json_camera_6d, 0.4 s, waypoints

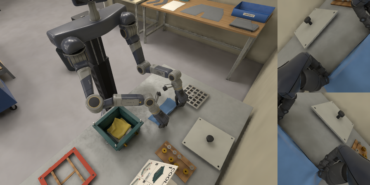R 155 205 984, -4 61 79, 87 42 -28, 0, tips 15 39 125, 24 51 126, 4 53 126, -13 47 122, -27 49 110. L 291 91 1073, 0 58 81, -56 -68 48, 0, tips 14 -40 125, 19 -54 126, 4 -51 126, -13 -47 122, -28 -49 110. Base. Camera 916, -5 -65 -76
{"right": {"position": [0.155, 0.205, 0.984], "rotation": [0.500, -0.676, 0.542, 0.865, 0.416, -0.280], "gripper": 0.000, "thumb": [0.015, 0.039, 0.125], "index": [0.024, 0.051, 0.126], "middle": [0.004, 0.053, 0.126], "ring": [-0.013, 0.047, 0.122], "little": [-0.027, 0.049, 0.110]}, "left": {"position": [0.291, 0.091, 1.073], "rotation": [-0.830, 0.452, -0.328, -0.558, -0.677, 0.480], "gripper": 0.000, "thumb": [0.014, -0.040, 0.125], "index": [0.019, -0.054, 0.126], "middle": [0.004, -0.051, 0.126], "ring": [-0.013, -0.047, 0.122], "little": [-0.028, -0.049, 0.110]}, "base": [0.000, 0.000, 0.000]}

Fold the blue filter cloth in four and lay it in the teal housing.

{"right": {"position": [0.158, 0.210, 0.984], "rotation": [0.498, -0.677, 0.541, 0.866, 0.415, -0.278], "gripper": 0.000, "thumb": [0.018, 0.063, 0.115], "index": [0.020, 0.038, 0.120], "middle": [0.004, 0.045, 0.122], "ring": [-0.013, 0.047, 0.122], "little": [-0.027, 0.049, 0.110]}, "left": {"position": [0.295, 0.094, 1.073], "rotation": [-0.830, 0.452, -0.328, -0.558, -0.677, 0.479], "gripper": 0.000, "thumb": [0.017, -0.065, 0.115], "index": [0.019, -0.037, 0.119], "middle": [0.005, -0.043, 0.122], "ring": [-0.013, -0.048, 0.121], "little": [-0.028, -0.049, 0.109]}, "base": [0.000, 0.000, 0.000]}
